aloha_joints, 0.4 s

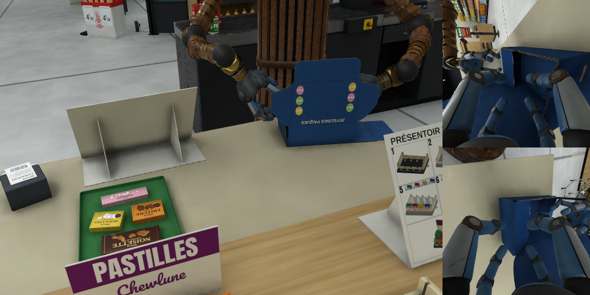R joints 35 44 -70 83 80 -85 -25, 668 -3 123, -19 63 -75, 53 71 46, 69, tips 0 -45 179, 45 0 179, 0 44 179, -44 1 179. L joints 88 48 -105 98 109 -55 -36, 607 218 118, 27 -86 -43, -74 9 -66, 64, tips 0 42 179, 42 0 179, 0 -42 179, -41 0 179. Torso joints 438. Base. Camera 2055 139 735, -85 -22 -49, -23 97 -5
[1.529, 0.842, -1.840, 1.716, 1.911, -0.958, -0.627, 0.33, 0.000, 0.042, 0.179, 0.042, 0.000, 0.179, 0.000, -0.042, 0.179, -0.041, 0.000, 0.179, 0.615, 0.770, -1.214, 1.448, 1.399, -1.480, -0.440, 0.35, 0.000, -0.045, 0.179, 0.045, 0.000, 0.179, 0.000, 0.044, 0.179, -0.044, 0.001, 0.179, 0.438, 0.000, 0.000, 0.000]

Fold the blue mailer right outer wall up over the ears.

[1.526, 0.810, -1.833, 1.664, 1.952, -0.990, -0.668, 0.35, 0.000, 0.045, 0.180, 0.042, 0.000, 0.179, 0.000, -0.042, 0.179, -0.056, 0.015, 0.180, 0.543, 0.785, -1.289, 1.475, 1.264, -1.426, -0.316, 0.36, 0.000, -0.045, 0.178, 0.045, 0.000, 0.179, 0.000, 0.044, 0.179, -0.045, 0.001, 0.178, 0.437, 0.000, 0.000, 0.000]
